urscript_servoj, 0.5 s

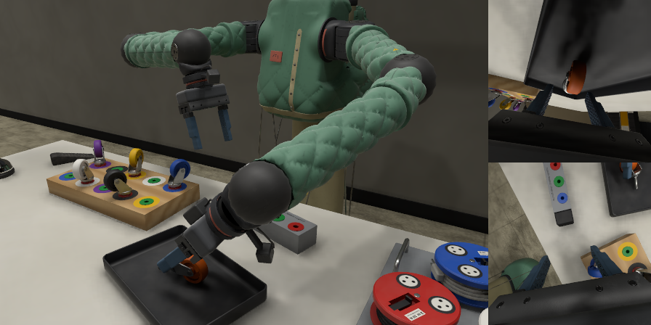R joints 88 7 -85 82 -90 77 -10, 795 272 158, 3 31 -95, 100 -9 0, 78. L joints 85 43 -96 48 140 -67 97, 1038 439 52, 20 -69 -69, 96 28 0, 62. Torso joints 609. Camera 1358 890 428, -68 -63 -37, -68 74 -1
servoj([1.5418, 0.1158, -1.4778, 1.4303, -1.5687, 1.3386, -0.1736]) # right
rq_move(74) # right
servoj([1.4773, 0.7478, -1.6811, 0.8331, 2.4496, -1.1769, 1.6861]) # left
rq_move(112) # left
set_torso([0.609])

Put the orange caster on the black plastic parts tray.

servoj([1.5431, 0.1157, -1.4769, 1.4302, -1.5676, 1.3398, -0.1733]) # right
servoj([1.5869, 0.8321, -1.7005, 0.9979, 2.4199, -1.1798, 1.8083]) # left
set_torso([0.608])
